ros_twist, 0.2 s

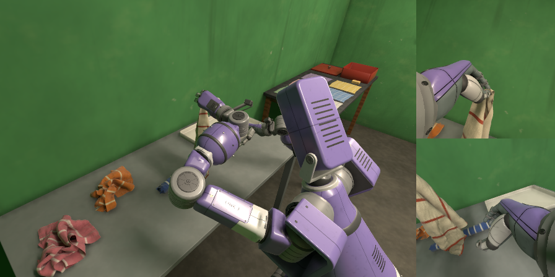R 522 -182 1048, 36 65 -67, 88 -48 0, 50, tips 15 14 124, 21 79 125, 4 80 125, -12 80 122. L 595 -30 1291, 73 -59 -35, -66 -50 -56, 0, tips 15 -44 122, 21 -57 125, 4 -54 124, -12 -53 122. Base. Camera 5 653 1702, 53 -64 -56, -75 -66 5

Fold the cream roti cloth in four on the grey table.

right_twist: {linear: {x: 0.014, y: -0.002, z: 0.004}, angular: {x: 0.00, y: 0.00, z: 0.07}}
right_gripper: {position: 0.050}
right_thumb: {thumb_x: 0.000, thumb_y: 0.000, thumb_z: 0.000}
right_index: {index_x: 0.000, index_y: 0.000, index_z: 0.000}
right_middle: {middle_x: 0.000, middle_y: 0.000, middle_z: 0.000}
right_ring: {ring_x: 0.000, ring_y: 0.000, ring_z: 0.000}
left_twist: {linear: {x: -0.003, y: 0.003, z: 0.001}, angular: {x: 0.44, y: -0.34, z: -0.24}}
left_gripper: {position: 0.000}
left_thumb: {thumb_x: 0.000, thumb_y: 0.000, thumb_z: 0.000}
left_index: {index_x: 0.000, index_y: 0.000, index_z: 0.000}
left_middle: {middle_x: 0.000, middle_y: 0.000, middle_z: 0.000}
left_ring: {ring_x: 0.000, ring_y: 0.000, ring_z: 0.000}
cmd_vel: {linear: {x: 0.000, y: 0.000}, angular: {z: 0.00}}
